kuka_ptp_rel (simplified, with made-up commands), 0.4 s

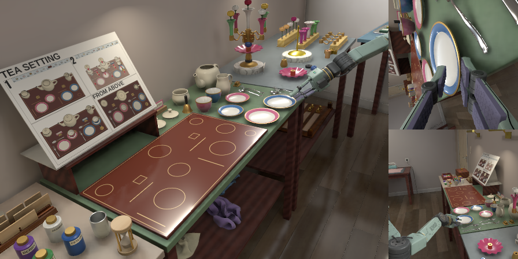R joints 61 90 -99 134 -131 29 131, 691 207 27, 51 70 -50, -29 -41 -87, 21. Torso joints 545. Base. Camera 35 1426 643, 64 -59 -49, -71 -70 -9

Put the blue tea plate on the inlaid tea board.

PTP_REL {A1 0.06, A2 0.11, A3 0.06, A4 -0.01, A5 0.48, A6 -0.24, A7 -0.12}
GRIP(0.0)
